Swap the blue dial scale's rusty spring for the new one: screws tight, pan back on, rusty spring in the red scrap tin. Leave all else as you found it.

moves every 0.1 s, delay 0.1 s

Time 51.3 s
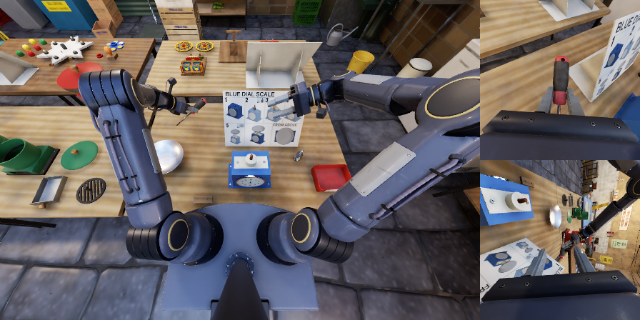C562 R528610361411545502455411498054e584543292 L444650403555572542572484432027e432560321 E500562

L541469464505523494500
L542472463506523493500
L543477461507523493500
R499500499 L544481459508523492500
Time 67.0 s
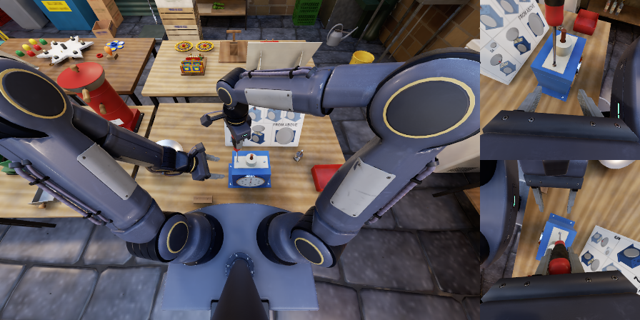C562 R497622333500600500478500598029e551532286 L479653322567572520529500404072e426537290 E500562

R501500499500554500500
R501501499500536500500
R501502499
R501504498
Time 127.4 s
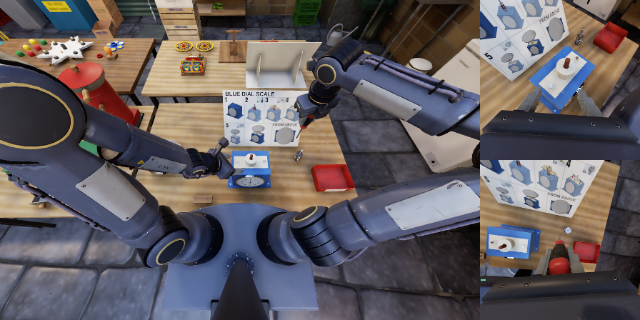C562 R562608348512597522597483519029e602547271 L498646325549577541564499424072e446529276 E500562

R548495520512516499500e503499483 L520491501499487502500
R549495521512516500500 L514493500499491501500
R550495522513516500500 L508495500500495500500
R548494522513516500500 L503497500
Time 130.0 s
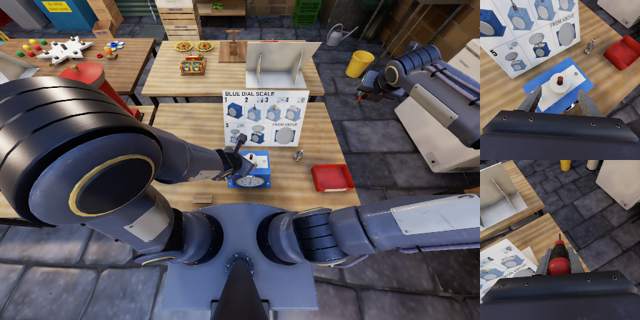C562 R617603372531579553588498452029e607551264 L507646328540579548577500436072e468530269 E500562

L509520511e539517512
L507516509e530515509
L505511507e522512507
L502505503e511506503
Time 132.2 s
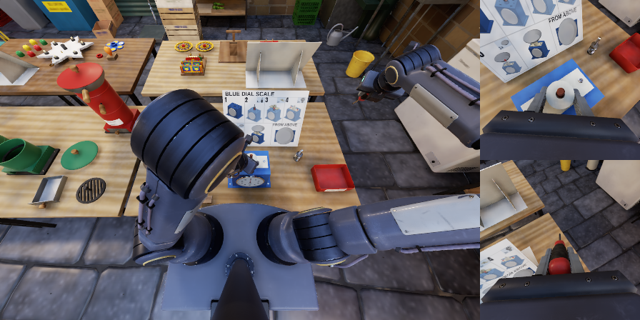C562 R616603372531579553588498452029e607551263 L512655334539579547577500436049e485537273 E500562

L499495499e497498496
L499497499
hold
hold
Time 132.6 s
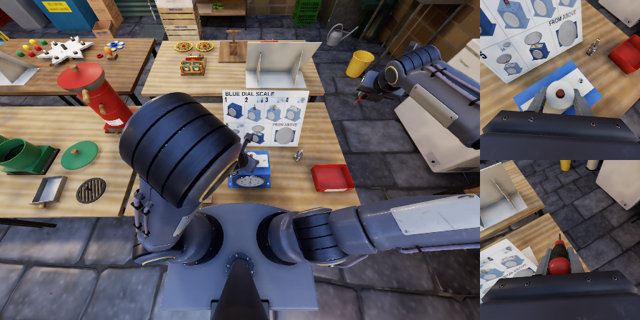C562 R616604372531579553588498452029e607551263 L512653334539579547577500436049e484537272 E500562

L499490499
L499479499
L499466499
L497459499
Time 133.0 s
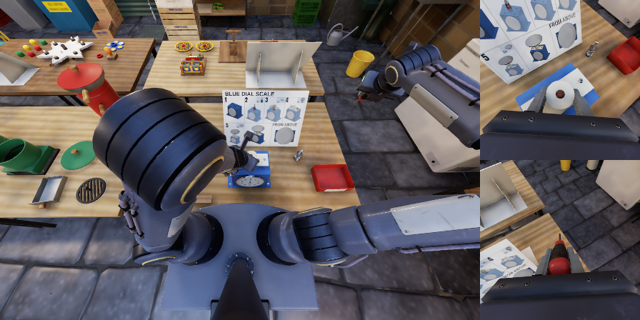C562 R616603372531579553588498452029e607551263 L512648334539579547577500436049e473532270 E500562

L485460500
L470467502
L455484503
L449499503
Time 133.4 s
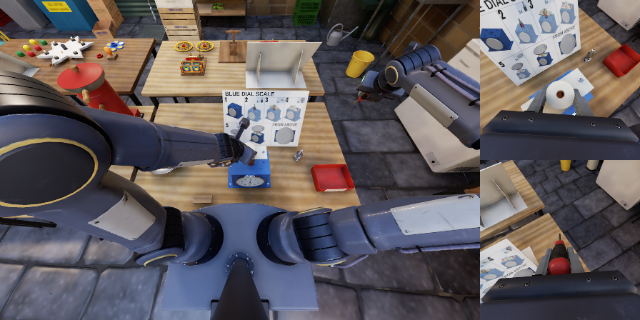C562 R616603372531579553588498452029e607551263 L506634334539579547577500436049e450528269 E500562

L455507502
L464508502
L469508501
L468511501
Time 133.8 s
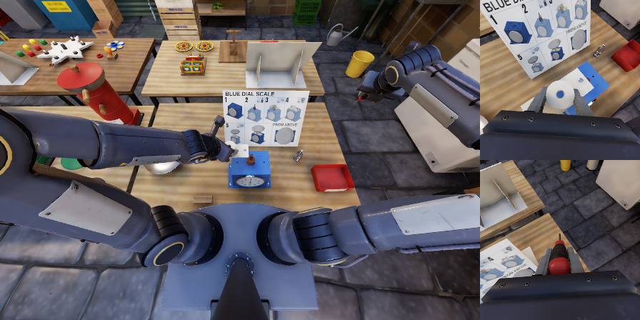C562 R617603372531579553588498452029e607551263 L487636336539579547577500436049e429530270 E500562

L463521502
L459533503e496507526
L463542502e508509543
L468548501500499500500e515515557
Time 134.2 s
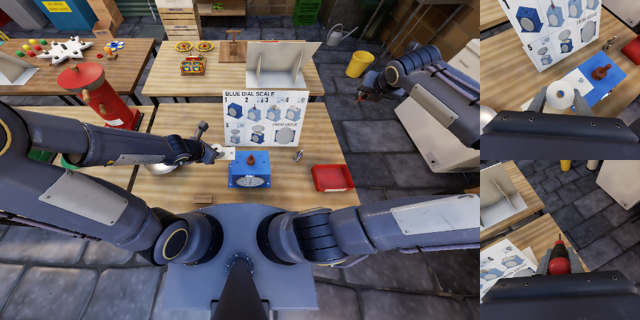C562 R617603372531579553588498452029e608551264 L472647338540579547576500436049e427533281 E500562

L475551501e520525568
L480553501e518536571
L483554500
L485552500
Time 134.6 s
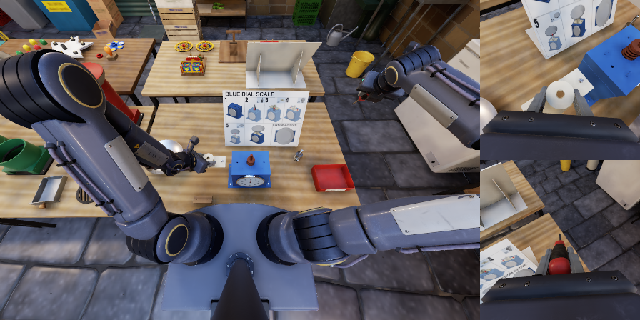C562 R617603372531579553588498452029e607551263 L463668338540579547577500436049e434547309 E500562

L486549500
L488542499
L492532498
L495521499
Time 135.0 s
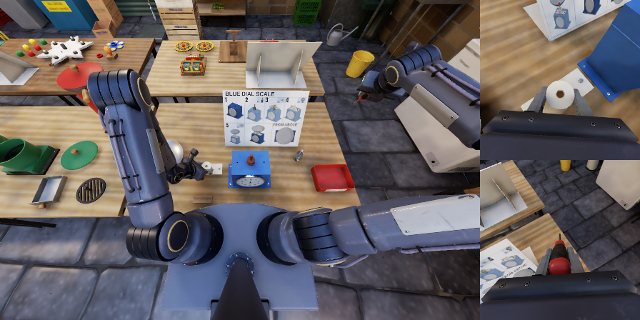C562 R617603372531579553588498452029e607551263 L458688338539579547577500436049e435566327 E500562

L498514499
L499509499500500500523
hold
hold
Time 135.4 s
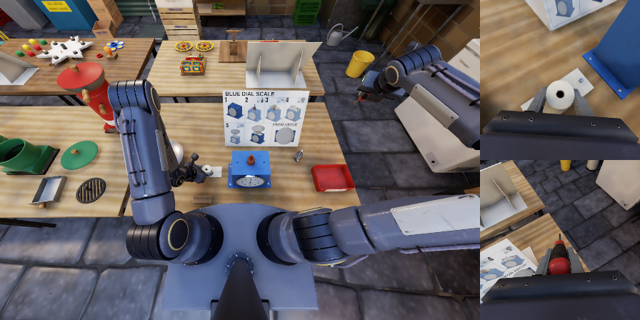C562 R617603372531579553588498452029e607551263 L457694338539579547577500436049e435572330 E500562

L500499499
hold
hold
hold
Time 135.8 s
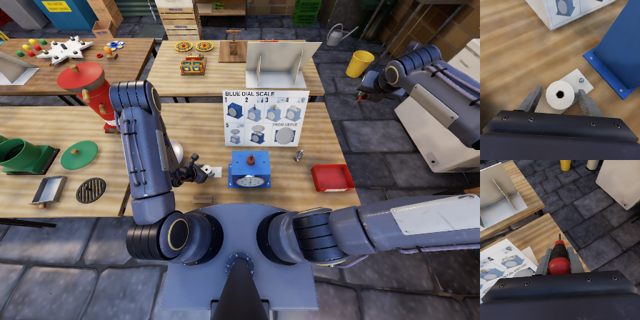C562 R617603372531579553588498452029e607551263 L457694339539579547577500436072e435572330 E500562

hold
L498491498
L498481497
L498468496
L500461494500500500478
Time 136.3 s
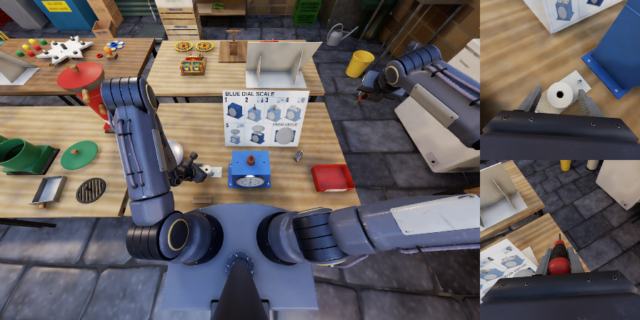C562 R617603372531579553588498452029e607551263 L457689338539579547577500436072e434568327 E500562

L509455493
L520455492
L529456493
L532459493
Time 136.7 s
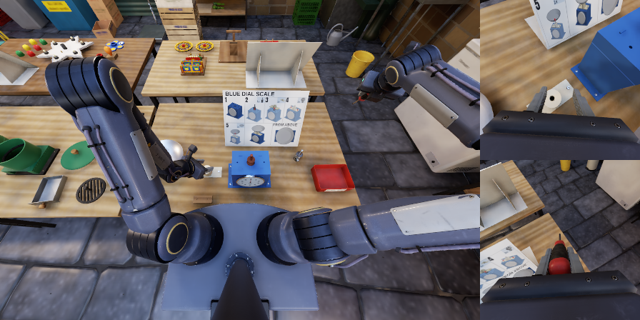C562 R617603372531579553588498452029e607551263 L462671335539579548577500436050e435549311 E500562

L535461492
L536461492
L537464492501500499500e511478452
L538467492e513483457
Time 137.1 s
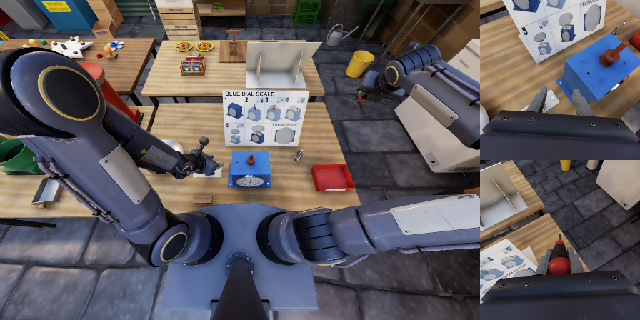C562 R617603372531579553588498452029e607551263 L478653332539579548577500436050e440532285 E500562

L540472491e516488463
L539477491e520491469
L540479490e527493469
L539481490e529495470
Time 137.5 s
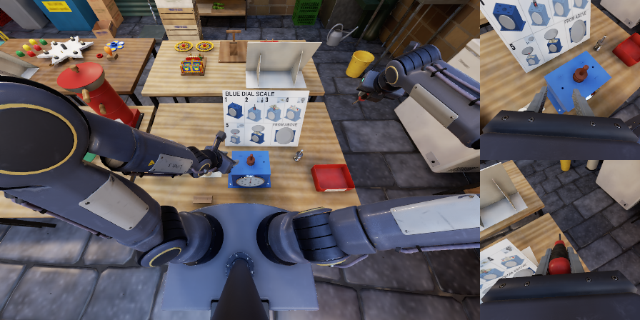C562 R617603372531579553588498452029e607551263 L495643329539578548577500436050e448528271 E500562

L533486492e523498477
L523490495e515500485
L512494497e508500492
L505496498e504500496
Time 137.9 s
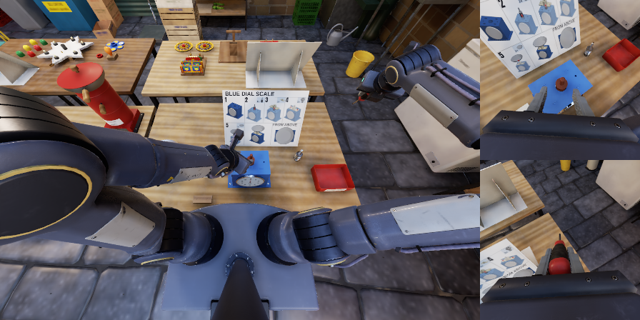C562 R617603372531579553588498452029e607551264 L505638327539578548577500436050e455528263 E500562

L501499498e502500499
Le501500500
hold
hold
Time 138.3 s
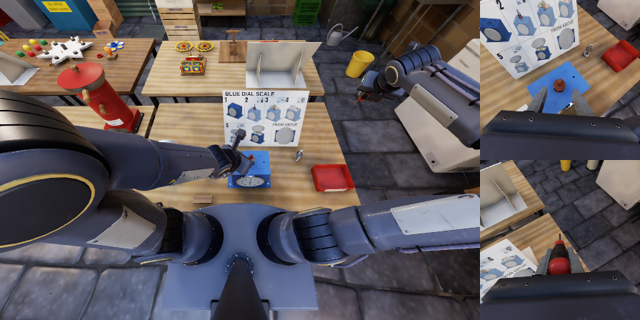C562 R617604372531579553588498452029e607551264 L506638327540578548577500436050e456528263 E500562

L503506503
L507514508e528505515
L510522513500500499500e542510520
L512524515e547514519
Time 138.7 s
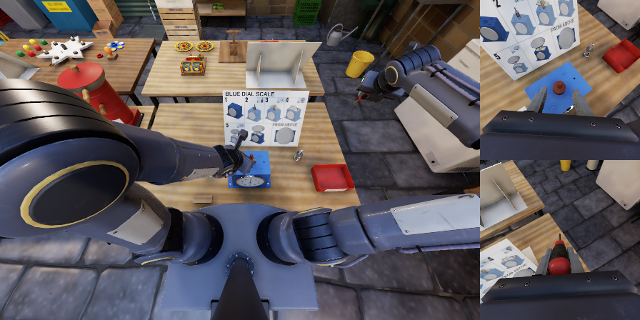C562 R617604372531579553588498452029e607551264 L508642329540578548577500436050e461529266 E500562

L510522513e542515515
L507516510e533513510
L503509504e518508505
hold
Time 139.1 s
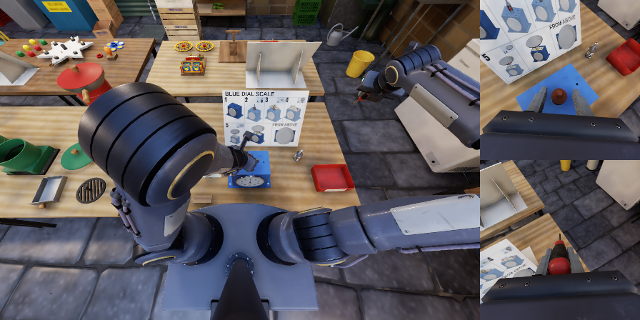C562 R616603372531579553588498452029e607551263 L512651334540578548577500436050e479535272 E500562

hold
L499499499500500500460
L499499499500500500460
L499499499500500500460
hold
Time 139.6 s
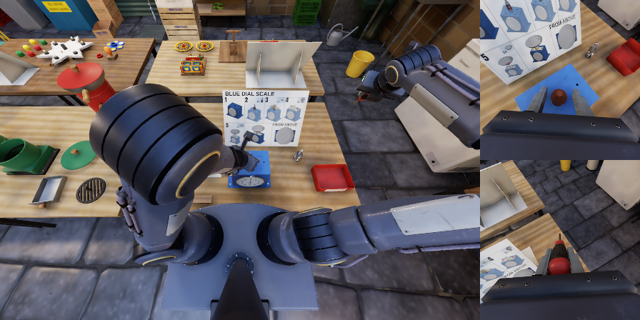C562 R616603372531579553588498452029e607551263 L512651334540578548577500436050e479535272 E500562

L499500499501500500460
L499499499501500500469
L499499499
hold
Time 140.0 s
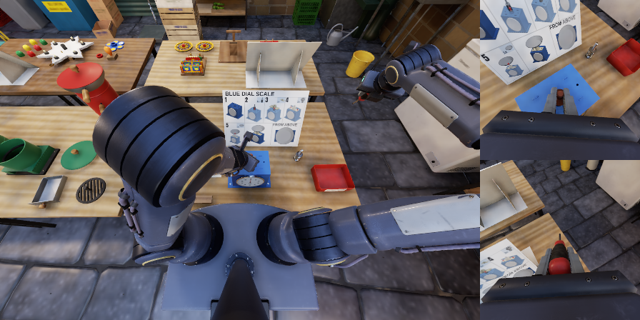C562 R616603372531579553588498452029e607551263 L512651334540578549577500436011e480535272 E500562

hold
L499494499
L499488499
L499482499e479490492
L499479499e475490492
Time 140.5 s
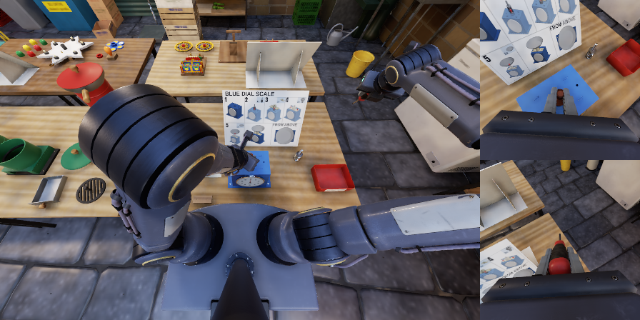C562 R616603372531579553588498452029e607551263 L512648334540578548577500436011e475533270 E500562

L499482499e477492494
L499486499e482495497
L499492499e490497499
Le496499500
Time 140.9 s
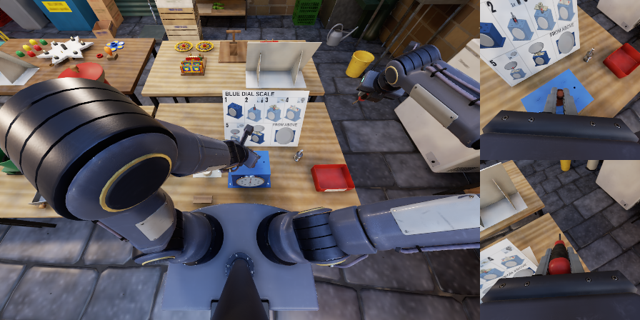C562 R617604372531579553588498452029e607551263 L512641334540578548577500436011e467530268 E500562

hold
hold
L509499498500502500500
L520498497500503500500
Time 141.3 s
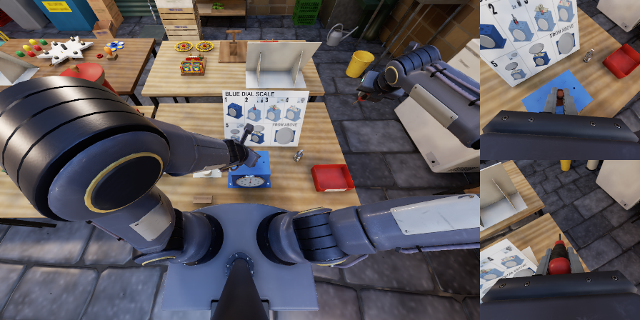C562 R616604372531579553588498452029e607551263 L512641334540578548577500436011e468530269 E500562

L535497496500505500500
L545496495500507499500
L551495494500508499500
L555495493500508500500
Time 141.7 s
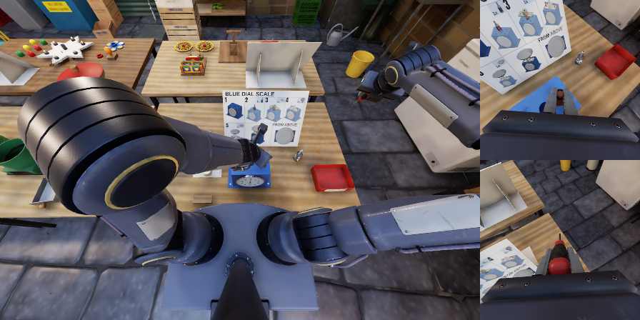C562 R617604372531579553588498452029e607551263 L528640333544578545571500430011e473532271 E500562

L556497493500508500500
L557500493500509500500
L556504494500509499500
L556508494500509499500
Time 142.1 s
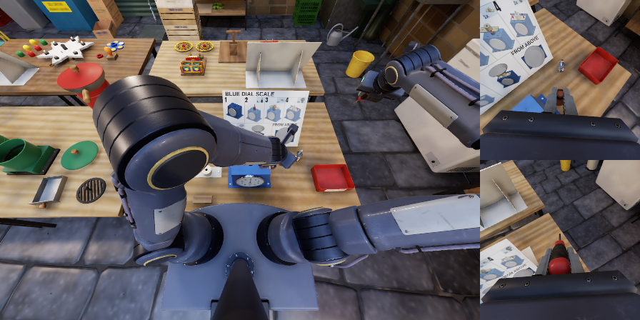C562 R616604372531579553588498452029e607551263 L552640330548578539563500422011e481537279 E500562

L555513493500509499500
L554517493500509499500
L553521494500509499500
L549523494501508500500
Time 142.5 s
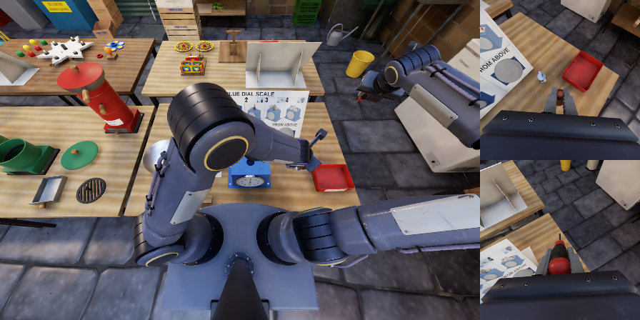C562 R616604372531579553588498452029e607551263 L575647328553578532553499415011e493547287 E500562

L548526494501508500500
L549528493500509499500
L549529495500509499500e528545520
L547529495500508499500e527549517
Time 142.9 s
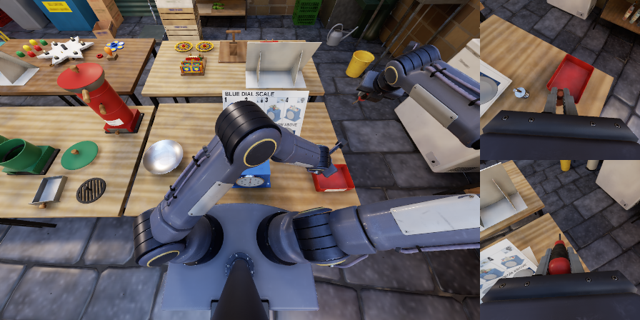C562 R616604372531579553588498452029e607551263 L596658326557578526542499409011e506564296 E500562

L541531494501507499500
L532533496501506499500
L518533497
L506531499500502500500
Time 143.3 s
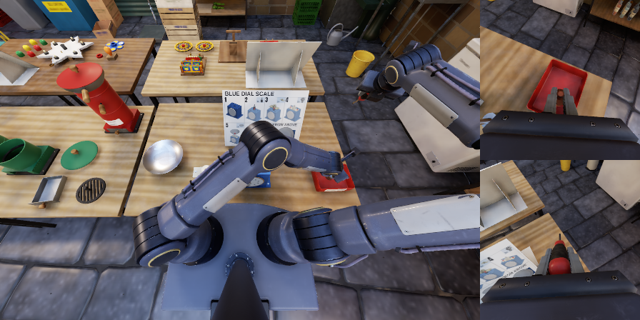C562 R616603372531579553588498452029e607551263 L610669324559578521534500406011e512578299 E500562

L499523499
L499517499500500500539
L499508499
hold
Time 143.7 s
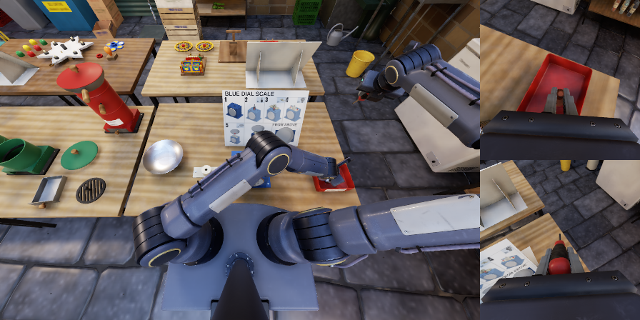C562 R616603372531579553588498452029e607551263 L612681324559578520533499406012e516588300 E500562

hold
hold
hold
hold
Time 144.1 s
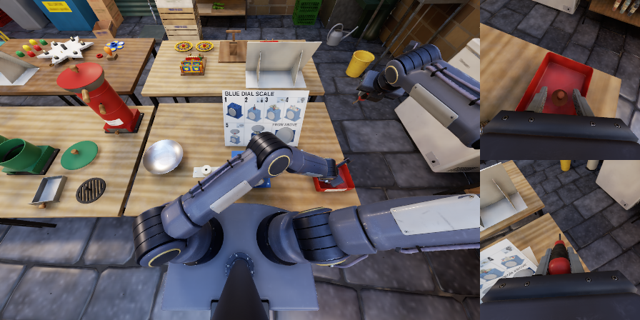C562 R616603372531579553588498452029e607551263 L612681324559578520533499406050e516587300 E500562

hold
L499491499
L497482499
L492472503501499499500
L483471508501497499500
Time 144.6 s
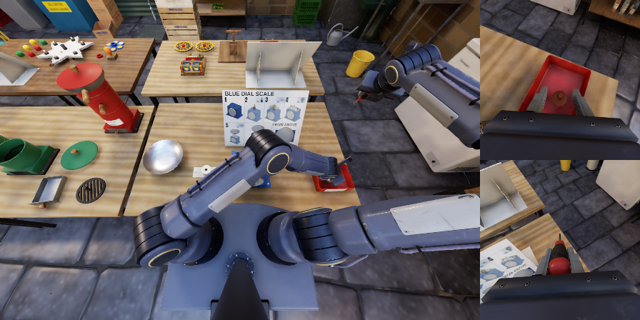C562 R616603372531579553588498452029e607551263 L611674324559578521534500406050e514582300 E500562

L471479517501494499500
L460491524501491499500
L455498527501490498500
L453498528501490498500
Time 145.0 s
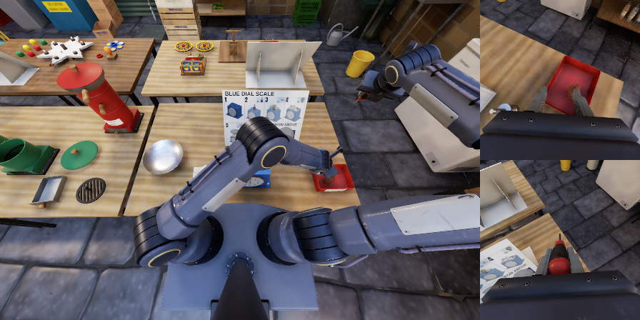C562 R616603372531579553588498452029e607551263 L597669334559576529544500410050e509570297 E500562

L454499527501491498500
L453499528502490498500
L457499525502491498500e500491489
L463498522501492498500e499494494
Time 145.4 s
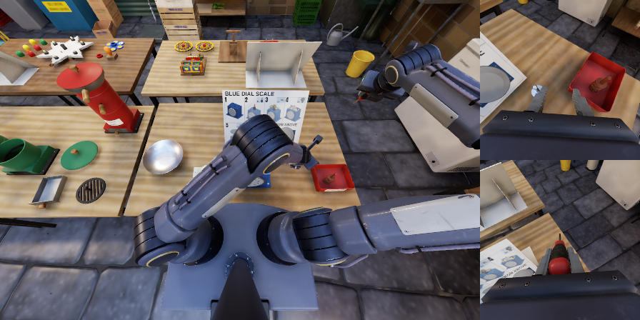C562 R616603372531579553588498452029e607551263 L581669344557574537554500416050e509565292 E500562

L472499517501494499500
L482500510501496500500
L490500504
L495499501500499500500
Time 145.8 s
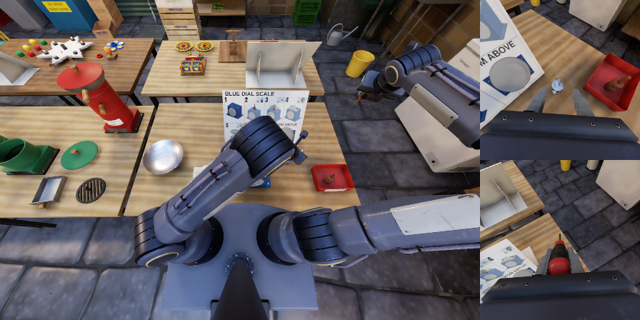C562 R616603372531579553588498452029e607551263 L571669350555573541560500420050e508563290 E500562

hold
hold
hold
L502504503
L505510506
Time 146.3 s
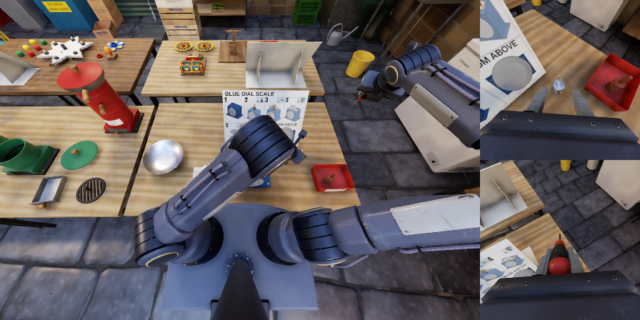C562 R616603372531579553588498452029e607551263 L571669351555573542561500420050e508564290 E500562

L509516510500499500500
L513518511
L514518511
L512517510
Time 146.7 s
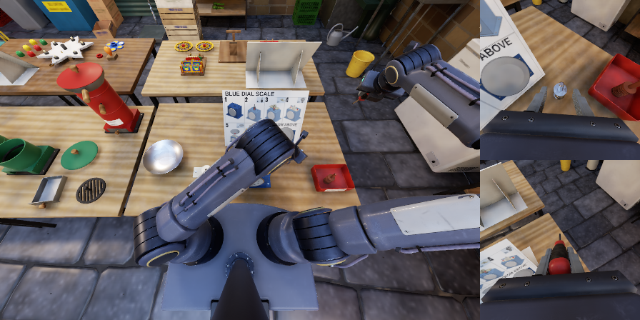C562 R616603372531579553588498452029e607551263 L575676355554573542561500421050e511569294 E500562

L510513507
L507510505
L503505502
L500501501
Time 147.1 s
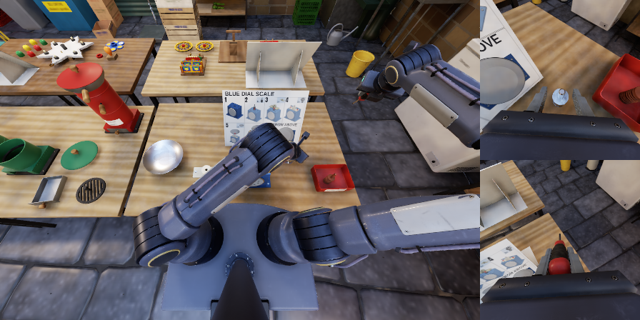C562 R616603372531579553588498452029e607551263 L579681358554573542561500421050e513577298 E500562

L499499499
L499499499500500500460
L499499499500500500460
L499499499500500500460
hold
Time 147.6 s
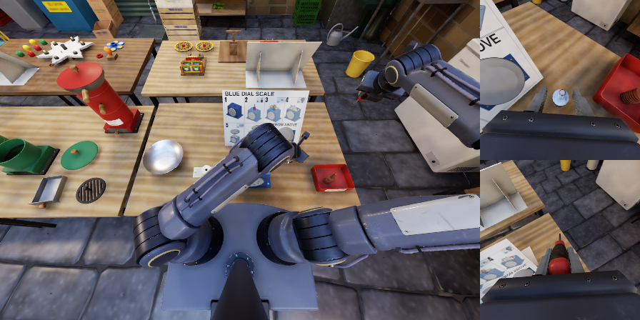C562 R616603372531579553588498452029e607551263 L579682358554573542561500421036e513578298 E500562

L499499499500500500464
hold
hold
hold
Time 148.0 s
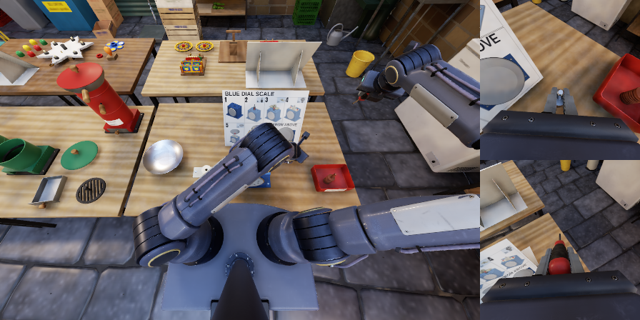C562 R616603372531579553588498452029e607551263 L579682358554573542561500421011e513578298 E500562

L499498499
L499492499
L500486499
L500483499
L499485499
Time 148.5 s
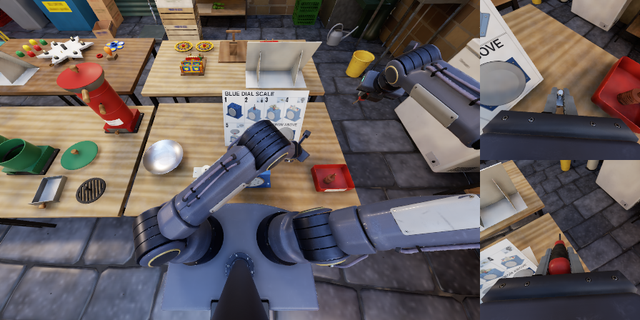C562 R616603372531579553588498452029e607551263 L579678358554573542561500421011e511574299 E500562

L499490499
hold
hold
hold
L494492497
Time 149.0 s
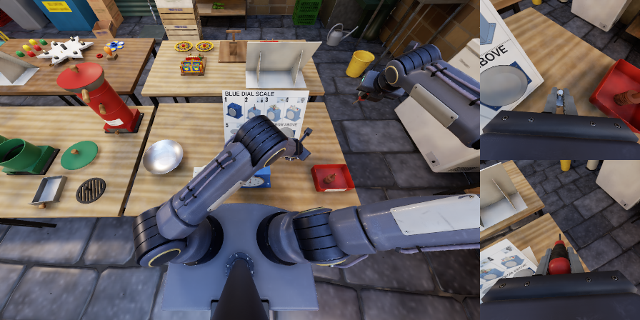C562 R616603372531579553588498452029e607551263 L579675358554573542561500421011e509573299 E500562

L488483495501501499500
L481473492
L475467490500501500500
L471461489500501500500
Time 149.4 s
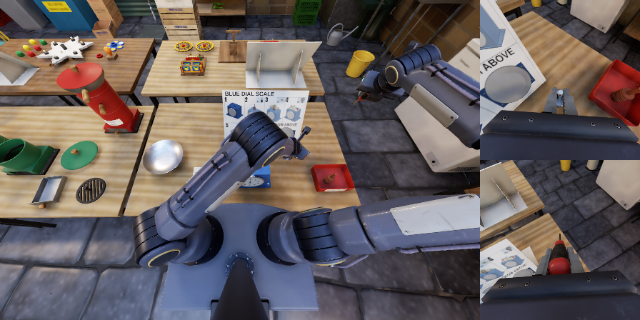C562 R616603372531579553588498452029e607551263 L575670357555572542561500420011e507567297 E500562

L469458488500502500500
L468458487
L467458487500502500500
L465460486
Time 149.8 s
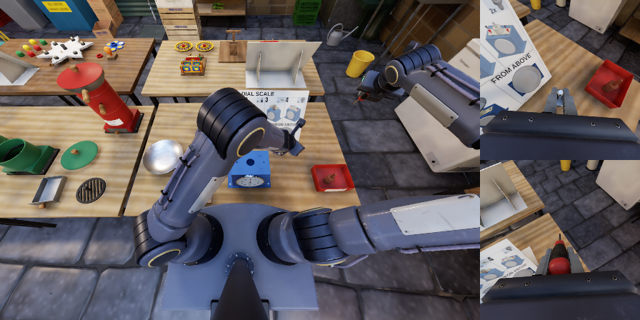C562 R616603372531579553588498452029e607551263 L561651352556572541559500419011e488547293 E500562

L462462485500502500500
L459468484
L456473483500502500500
L452482481500502500500
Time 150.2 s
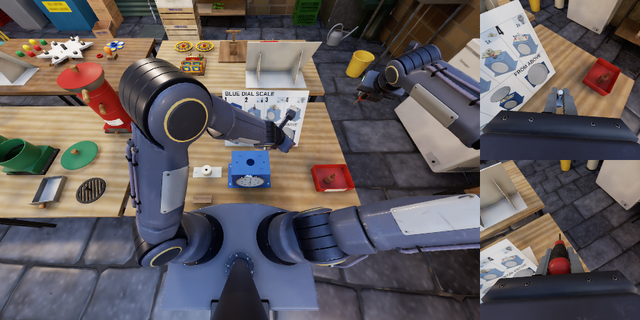C562 R616603372531579553588498452029e607551263 L548638347557572540557500418011e472538291 E500562

L449491481499502500500
L449500480499502501500
L450507481500502501500
L455512482500502500500e483494487
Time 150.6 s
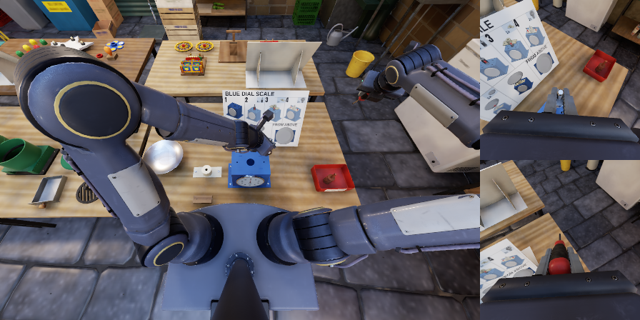C562 R617603372531579553588498452029e607551263 L526634339558573537554500416011e450532285 E500562

L462514484e489497492
L477515490e502500500
L490515496e514502504
L497510499
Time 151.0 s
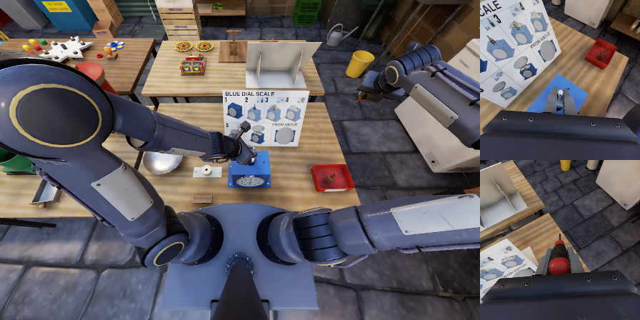C562 R617603372531579553588498452029e608551263 L514639334559572537553499415011e448531283 E500562

L499504499
hold
hold
hold
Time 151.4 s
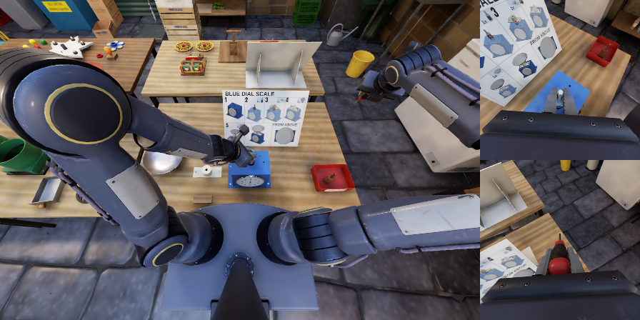C562 R617603372531579553588498452029e607551263 L513642334558573537553500415011e452532284 E500562

L499503499
L499506499
L499508499
L499507499
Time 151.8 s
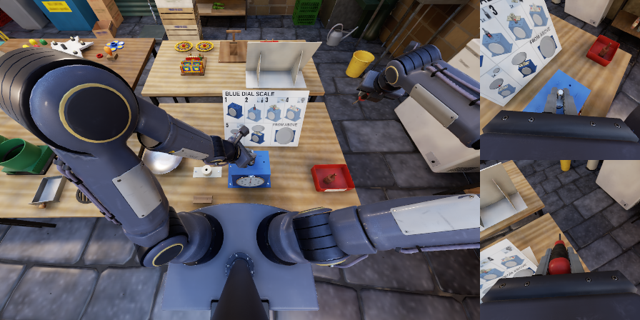C562 R617603372531579553588498452029e607551263 L513644334559572537553500415011e455532285 E500562

L498506499
hold
hold
hold
L499501499
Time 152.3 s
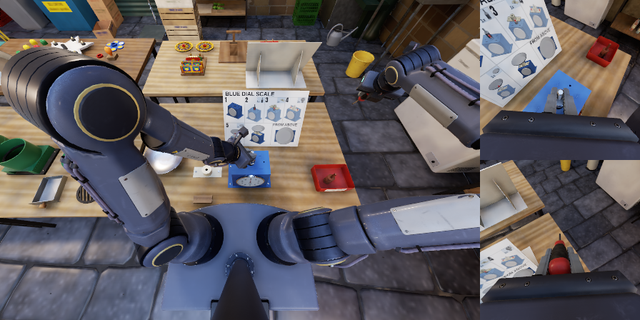C562 R617603372531579553588498452029e607551264 L513644334559571537553500415011e456532286 E500562

L498497499
L498497498
L497497497
L498500497
